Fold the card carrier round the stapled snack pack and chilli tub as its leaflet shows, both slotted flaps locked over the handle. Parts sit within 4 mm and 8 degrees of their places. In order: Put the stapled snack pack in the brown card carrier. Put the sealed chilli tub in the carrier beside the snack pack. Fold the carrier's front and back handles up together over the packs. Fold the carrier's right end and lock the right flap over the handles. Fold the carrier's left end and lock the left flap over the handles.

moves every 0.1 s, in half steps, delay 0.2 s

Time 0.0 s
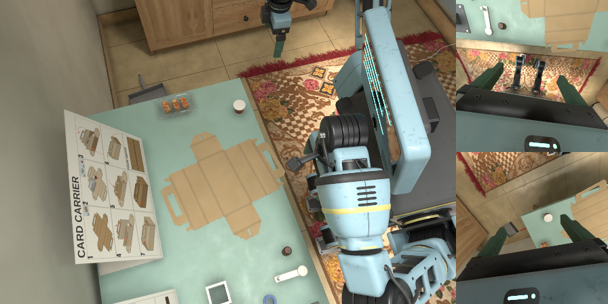C566 R535688426500600500515500401110e602647460 L553685315500600500485500599110e565657244

hold
B499498506
B496494521
B493489538
B492486546
B493487542
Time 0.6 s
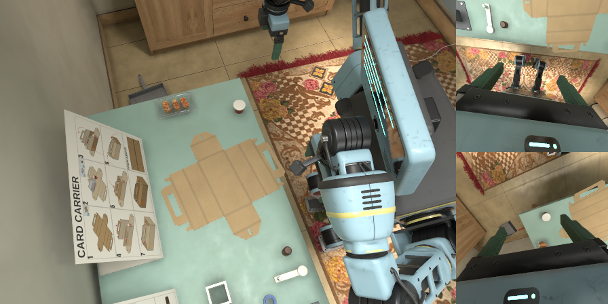C566 R531688422500600500520500402110e596647460 L556685312500600500479500598110e572657242

B495491527
hold
hold
hold
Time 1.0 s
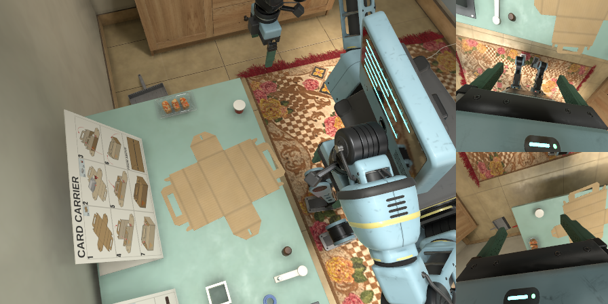C566 R526688417500600500529500404110e587647460 L560685310500600500471500596110e582657241

hold
hold
hold
R498500501
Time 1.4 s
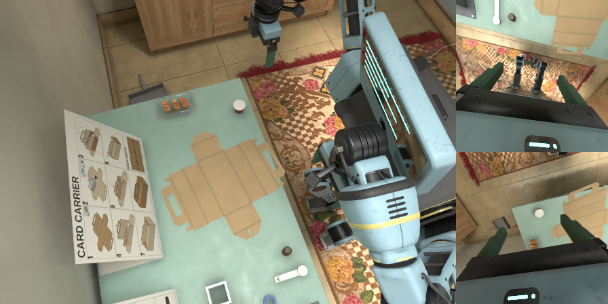C566 R526688417500600500529500404110e588647460 L560685310500600500471500596110e582657241

R494500502500502503500
R487502507499502508500
R481502511498504511500
R474500516496506515500
R467500519497506520500e511510512
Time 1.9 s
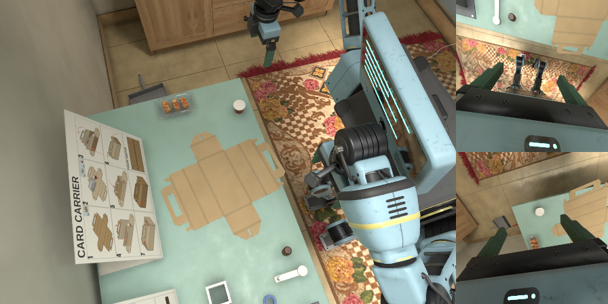C566 R524688418496600499527500404110e588649461 L560685310500600500471500596110e582657241

R462500522496506522500e514512512
R456498524494508526500e514516517
R448496530495508531500e512522521
R444494535496508535500e513526522
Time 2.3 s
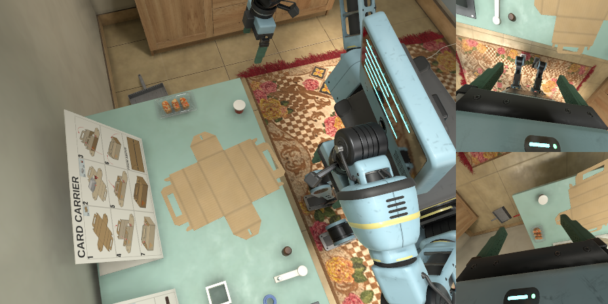C566 R515688423479598496521501402110e590652464 L560685310500600500471500596110e582657241

R441490537495508538500e515530524
R436484541495508541500e513534525
R433480543494506543500e510536525
R431476542495504545500e510538525
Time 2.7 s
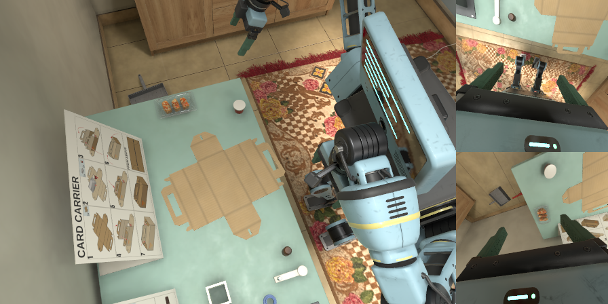C566 R504686430456590495516502401110e593658469 L560685310500600500471500596110e582657241

R431470542495504548500e507542524
R433464540497502551500e507546524
R438458534498498553500
R443452526500496554500
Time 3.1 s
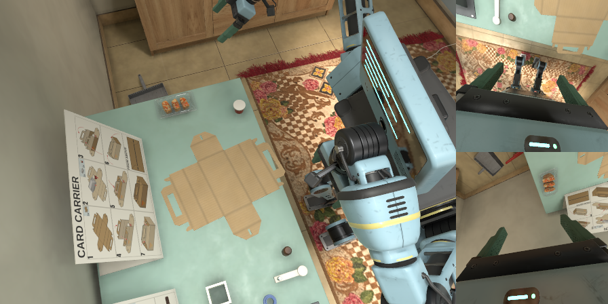C566 R488681439428569493512503401110e595667474 L560685310500600500471500596110e582657241

R446448517501494556500
R453444506503490556500
R461440493506484557500e486554515
R470436482509480557500e479554512
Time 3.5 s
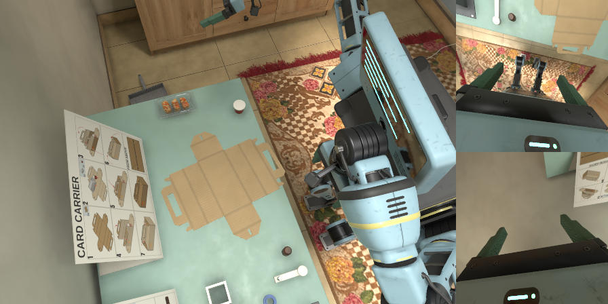C566 R476670444407535490514508401110e594678479 L560685310500600500471500596110e582657241

R479434471513478560500e474552509
R490432458519478560500e469550505
R500434446524476561500e464548501
R511440436529474561500
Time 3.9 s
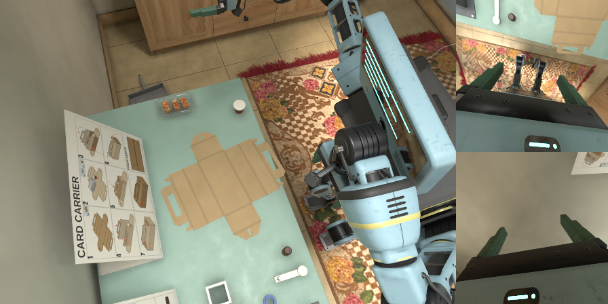C566 R470656439403494476521525405110e588689481 L560685310500600500471500596110e582657241

R521448426533474560500
R530458415536472560500
R534470410539472558500
R533488408541472554500
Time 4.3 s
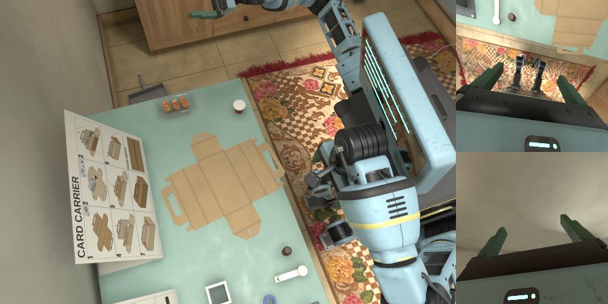C566 R473644424420461453521555419110e580697479 L560685310500600500471500596110e582657241

R531510409542472549500e446520482
R527526414543472543500e449510477 Le500496500
R522542418546472541500e448504476 Le501498502
R518560418551472537500e448502476
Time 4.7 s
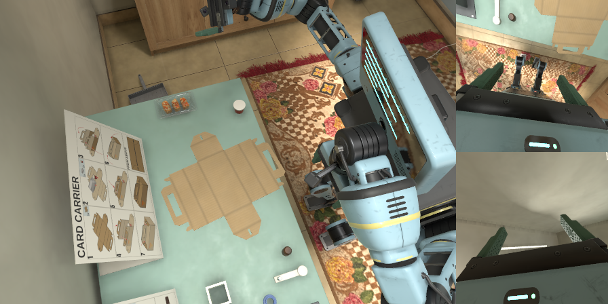C566 R480643404451455426508583445110e568701475 L560685310500600500471500596110e582656241

R511576423552474532500e451500473
R508584433554476528500e452496470
R505592442559476524500e454490469
R502598454561478520500e459486470
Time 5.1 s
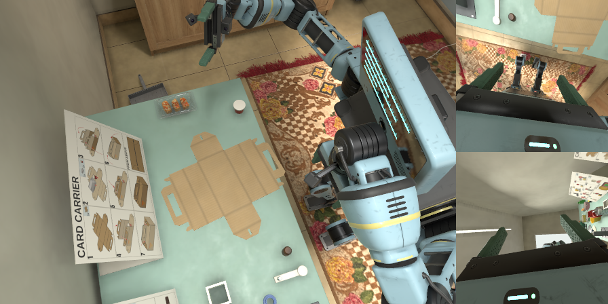C566 R483657386477478405491598480110e557701469 L560685310500600500471500596110e582656241

R497600468560480516500e461484469
R493600480561482513500e458482466
R489592495561484510500e465478468
R487586509563486509500
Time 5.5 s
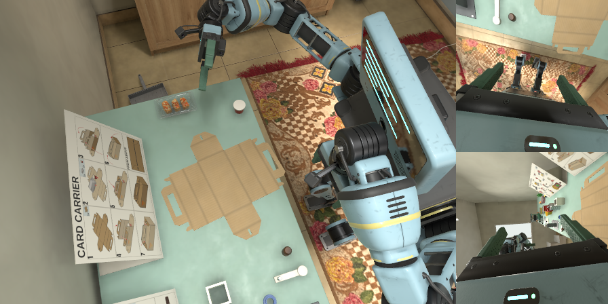C566 R483678377494521402477595522110e549698462 L560685310500600500471500596110e582656241

R485578520562490507500
R484568529560492504500
R483556539556494502500
R484544543553498502500
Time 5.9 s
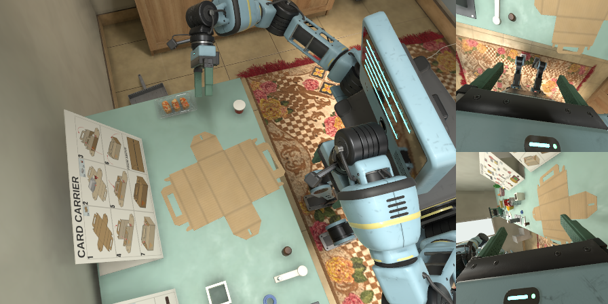C566 R480696379500563422467574559110e542693455 L560685310500600500471500596110e582656241

R485532548552500500500
R488522548549502500500
R489514547544502500500
R491506546540504501500
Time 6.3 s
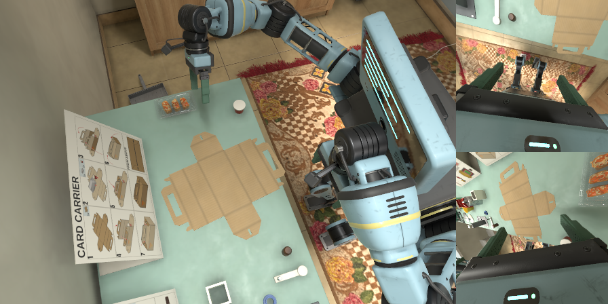C566 R477706391500590456466541585110e538688450 L560685310500600500471500596110e582656241

R493498545536506499500
R495496541533506498500
R496494535529504499500
R496492530523504498500
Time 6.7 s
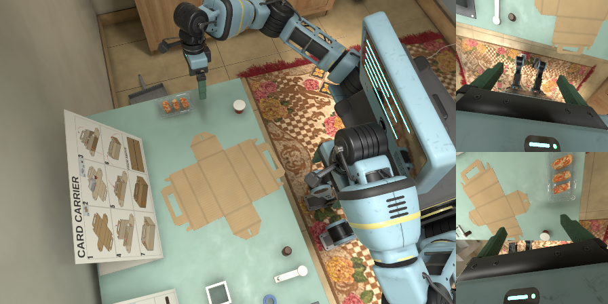C566 R475706400500599483470516594110e537683445 L560685310500600500471500596110e582656241

R499492523519506499500
R498492518514504500500
R499494513510502500500
R500496507
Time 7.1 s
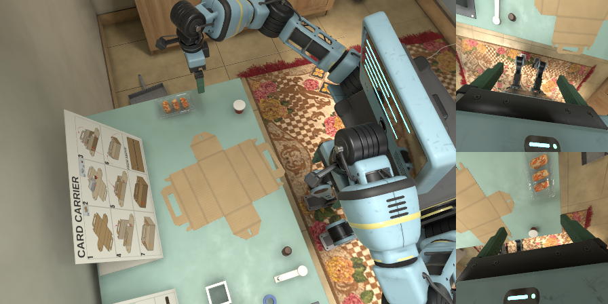C566 R475704406500600498473502596110e536681443 L560685310500600500471500596110e582656241

hold
hold
hold
R484512502
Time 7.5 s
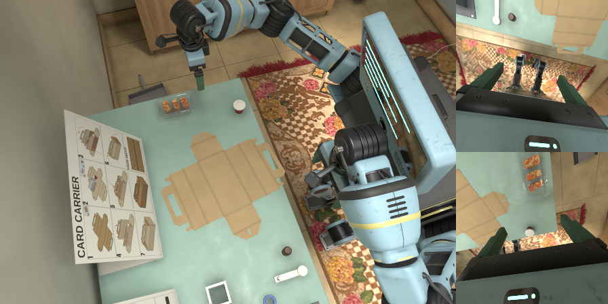C566 R475704407500600500474500596110e536680443 L560685310500600500471500596110e582656241

R465524503
R441546503502500499500
R422564501
R425584502
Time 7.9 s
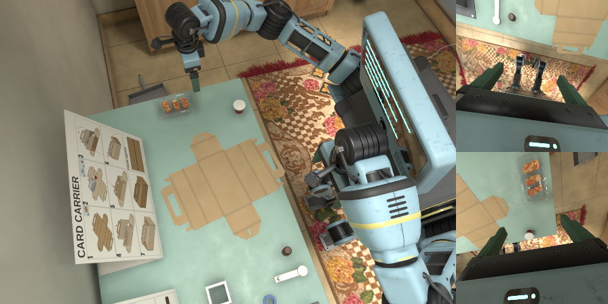C566 R467709407500600500474500596110e533682438 L560685310500600500471500596110e582656241

R436596504
R456596504
R475582503
R488558501
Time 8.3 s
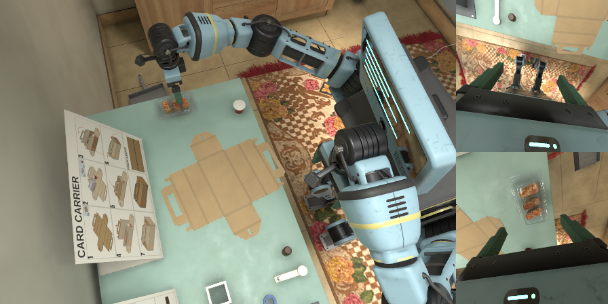C566 R454728408501600500474500596110e526689428 L560685310500600500471500596110e582656241

R494534499
R497516500
hold
hold
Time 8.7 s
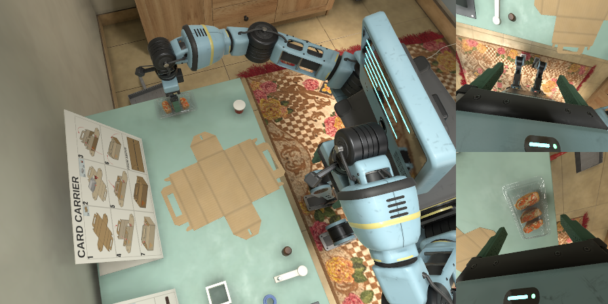C566 R452737408500600500474500596110e526693428 L560685310500600500471500596110e582656241

hold
R498518497
R497540495
R497560495
R499564498e498520504
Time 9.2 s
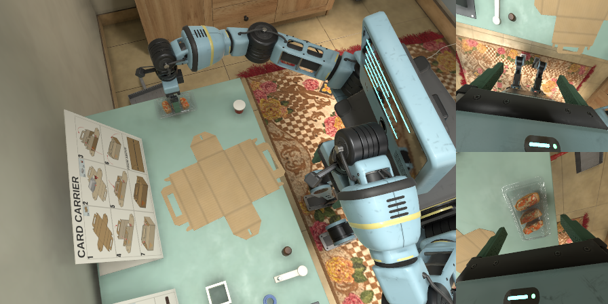C566 R452740408500600500474500596110e526695428 L560685310500600500471500596110e582656241

R500550500
R500532500
R500516500
hold
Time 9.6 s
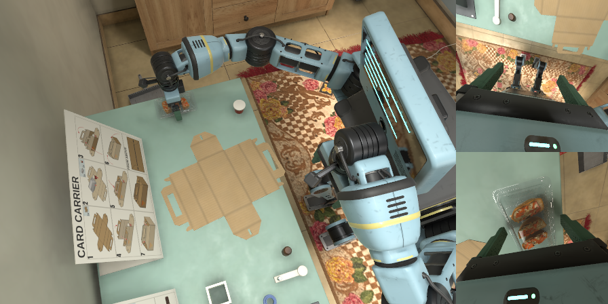C566 R451752407500600501473500596110e525699429 L560685310500600500471500596110e582656241

hold
hold
R500500500500500500475
hold
hold
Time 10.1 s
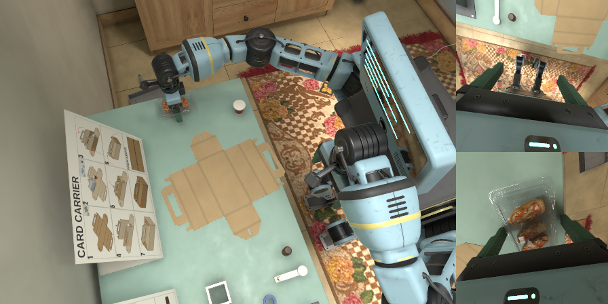C566 R451753407500600500474500596110e526699429 L560685310500600500471500596110e582656241

hold
hold
hold
R502482499
R503458500
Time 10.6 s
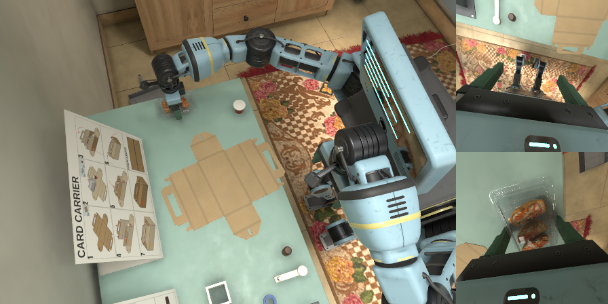C566 R451753407500600500474500596089e526699429 L560685310500600500471500596110e582656241

R506424501
R508398497
R513386491500496500500
R520392480500490500500
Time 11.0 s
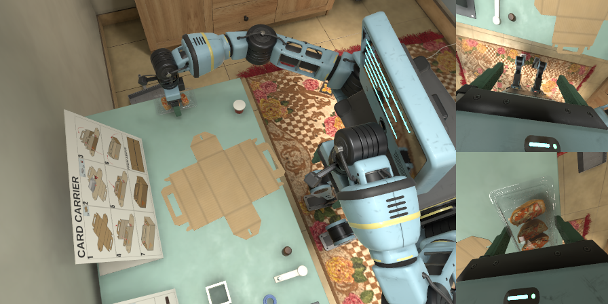C566 R452738407500600500474500596089e526693429 L560685310500600500471500596110e582656241

R534408454500476500500
R547432427500462500500
R555462412502450499500
R556486403500446497500
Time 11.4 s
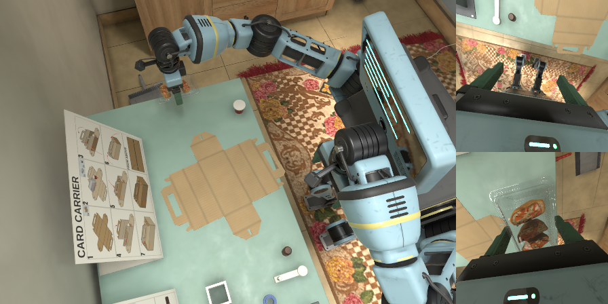C566 R458720400499600500461500592089e528684429 L560685310500600500471500596110e582656241

R557498398499444498500
R559502397499442498500e496492481
R560502398499442498500e493492473
R558500399499444498500
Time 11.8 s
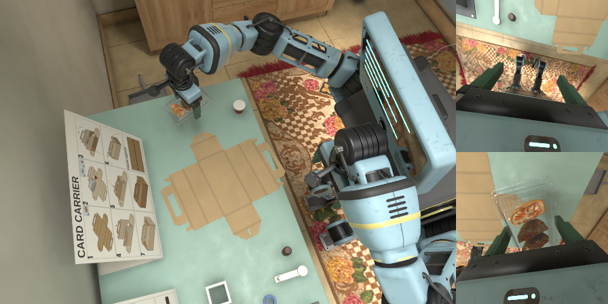C566 R472717376500600501423499564089e527683426 L560685310500600500471500596110e582657241

R557500398499444498500
R559500397499444498500
R557502398499444498500
R555510402499442498500
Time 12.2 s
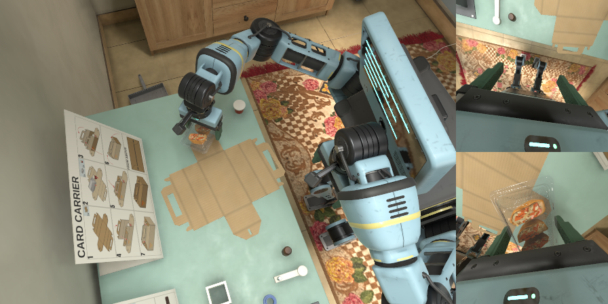C566 R484716356500600501405500532089e525682417 L560685310500600500471500596110e582656241

R553534408499442498500
R546558420497444500500
R528586450497452500500e490538475
R515604477500462500500e492544496
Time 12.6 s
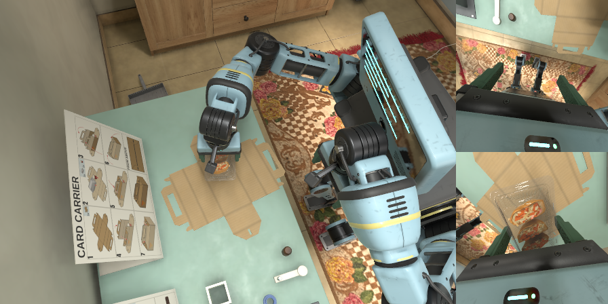C566 R496722335500600501401500488089e522686404 L560685310500600500471500596110e582656241

R505600494500472500500
R502584499499480498500
R500556500499486498500
R500534500500492500500
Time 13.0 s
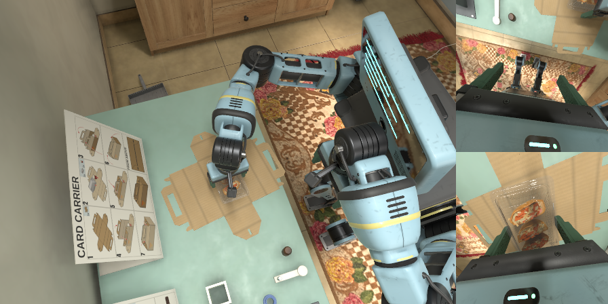C566 R499745330500600501408501460089e521695404 L560685310500600500471500596110e582656241

R500516500
hold
hold
hold
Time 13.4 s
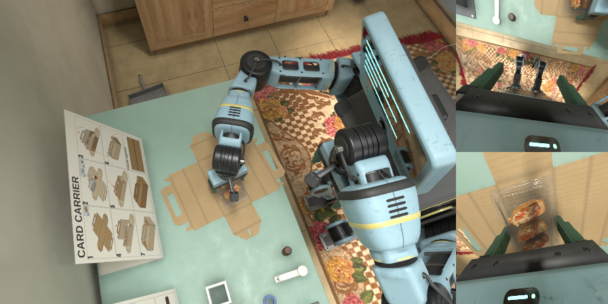C566 R499749330500600501410501457089e520698404 L560685310500600500471500596110e582656241

R497508495
R496518491500498500500
R499520491
R499516496
hold
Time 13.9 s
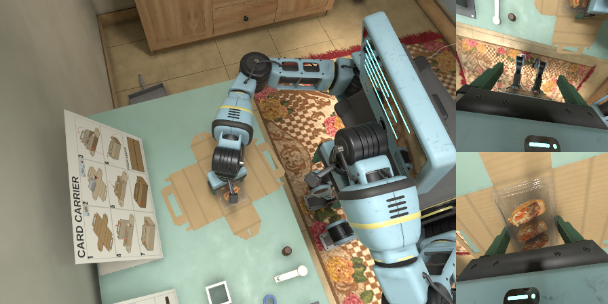C566 R499752329501600501410501456089e520699403 L560685310500600500471500596110e582656241

hold
hold
R500500500500500500500
hold
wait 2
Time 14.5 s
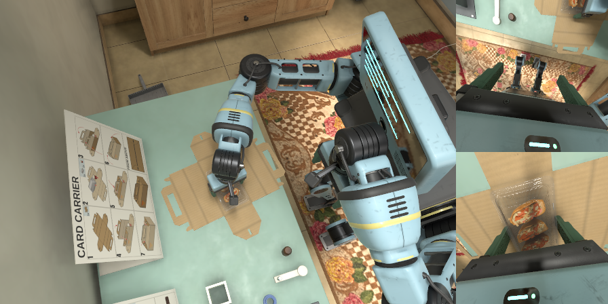C566 R498753328500600500410500456089e520700403 L560685310500600500471500596110e582656241

R500500500500500500518
hold
hold
hold
hold
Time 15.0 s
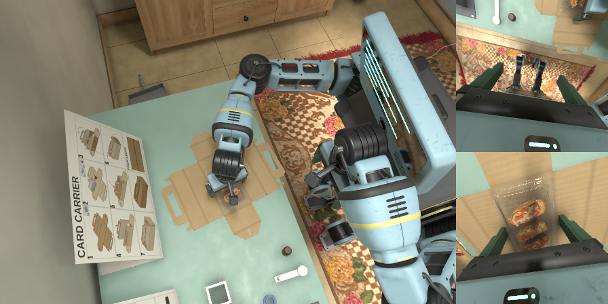C566 R498753328500600500410500456107e520700403 L560685310500600500471500596110e582656241

R500486500
R500466500502500499500
R500434500
R500404500
R500386507
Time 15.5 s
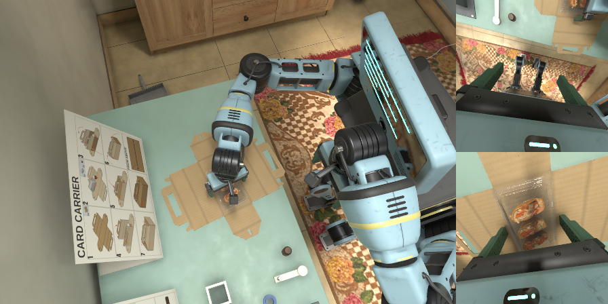C566 R498748328500600501410501456107e520696402 L560685310500600500471500596110e582656241

R503386518
R506404550e514440537
R511430581500502500500e519444572
R516460604e521474598
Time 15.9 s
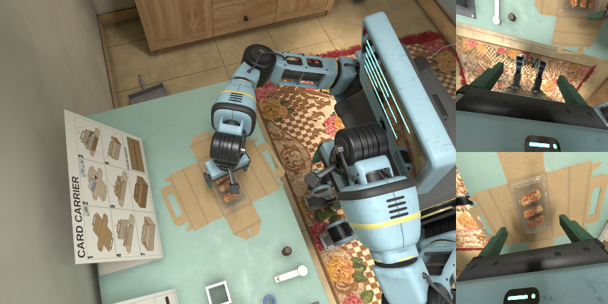C566 R499722333500600501410501456107e523684405 L560685310500600500471500596110e582656241

R518484615500502500500e525500610
R519498619e530510611
R519502616502502499500
R519500619
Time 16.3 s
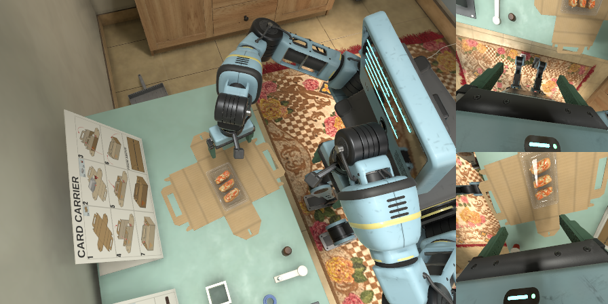C566 R502716354500600500409500458107e528681428 L560685310500600500471500596110e582656241

R519500619500502500500
R518502618499504498500
R518506618
R517526610502502499500e568526582
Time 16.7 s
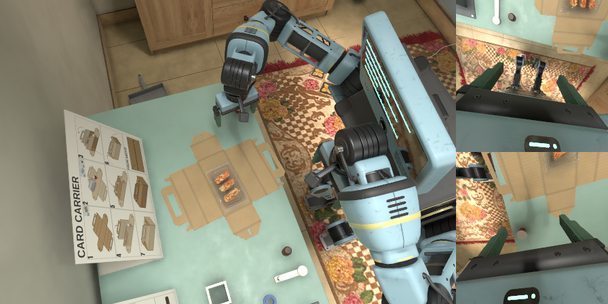C566 R506716380499600500409499459107e539686450 L560685310500600500471500596110e582656241

R516550599
R512568568
R507576537
R502562513
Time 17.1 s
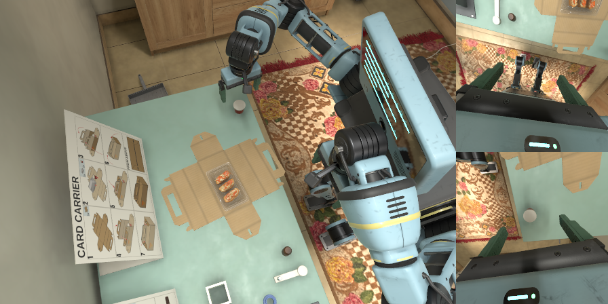C566 R510724403500600500408500460107e553693465 L560685310500600500471500596110e582657241

R500540503
R500520500
hold
hold
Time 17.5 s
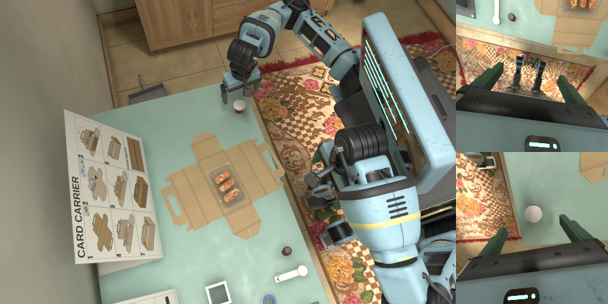C566 R510736406500600501408500460107e555697467 L560685310500600500471500596110e582657241

R499518496500500500460
R497540492500500500460
R497558495500500500464
R498562497
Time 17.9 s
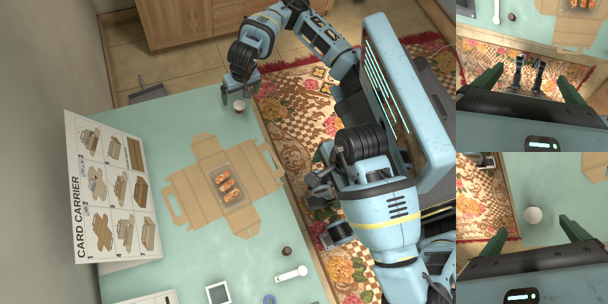C566 R510739405500600501408500460093e555698467 L560685310500600500471500596110e582657241

R499550498
R500532497
R500516500
R500504500
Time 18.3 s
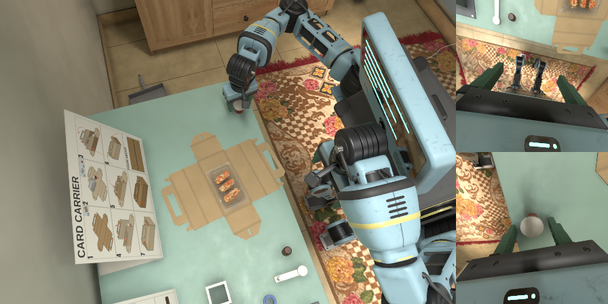C566 R510751405500600501408501460064e555701467 L560685310500600500471500596110e582657241

hold
hold
R500500500500500500477
hold
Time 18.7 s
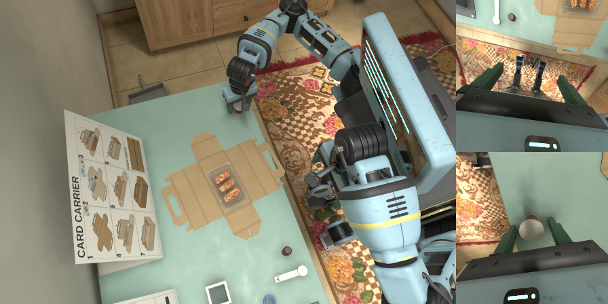C566 R510752405500600501408500460064e555701467 L560685310500600500471500596110e582657241

hold
hold
hold
hold
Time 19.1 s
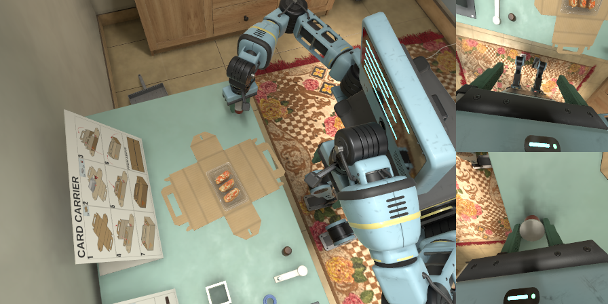C566 R510752405500600501408500460044e555701467 L560685310500600500471500596110e582657241

R500500500500500500496
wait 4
R500480500
R500456500e497480500
R499422498
R498396497
R493386487
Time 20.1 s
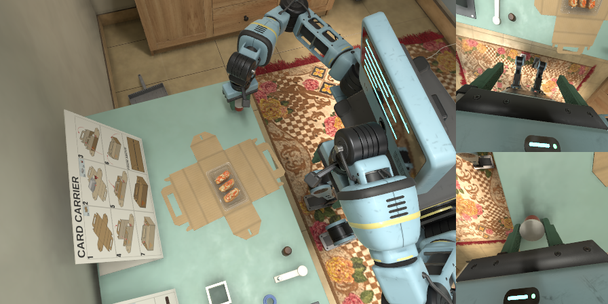C566 R510742405500600501408500460044e554698467 L560685310500600500471500596110e582656241

R486392470
R473416438
R462446409500498500500
R453476393500496500500e433464413
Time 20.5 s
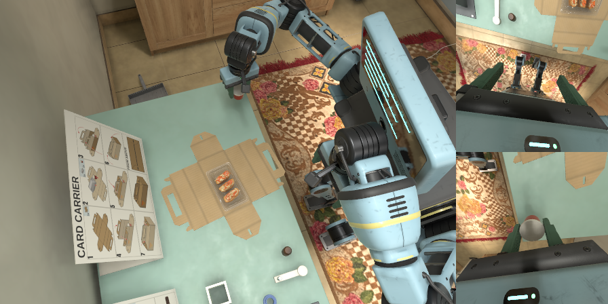C566 R507719398500600500408500460044e546690459 L560685310500600500471500596110e582656241

R450494388e439468408
R451500387498498501500
R453506389498498501500
R454526395
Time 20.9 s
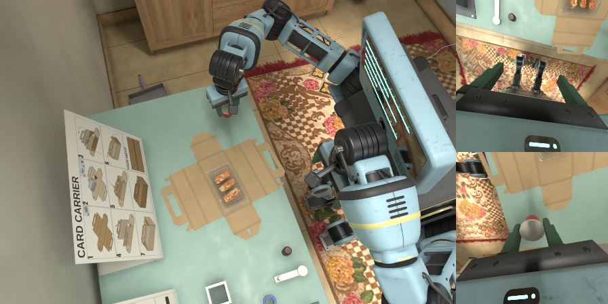C566 R496716373501600500409501458044e532683438 L560685310500600500471500596110e582656241

R459550404501496502500
R470582433
R483604463
R492606486
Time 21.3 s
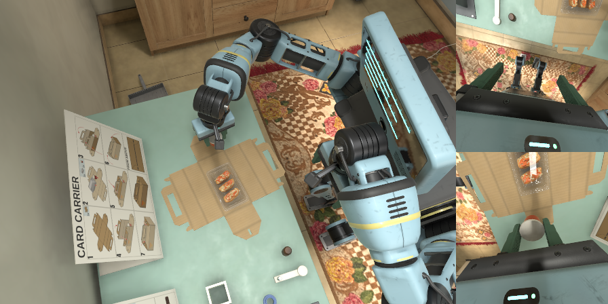C566 R488726353501600501410501456044e524686420 L560685310500600500471500596110e582656241

R498592497e498540511
R500564503e500524510
R500538503e501516509
R500518500e501510504
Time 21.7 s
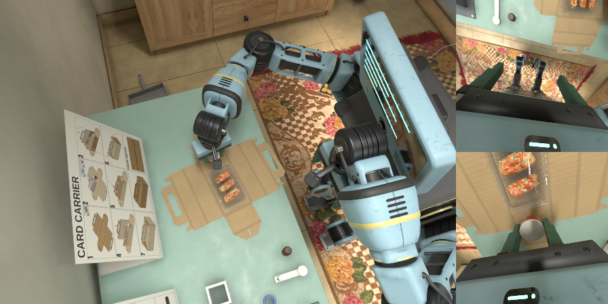C566 R487746352500600501410500456044e523695420 L560685310500600500471500596110e582656241

Re501498502
hold
hold
R500512500
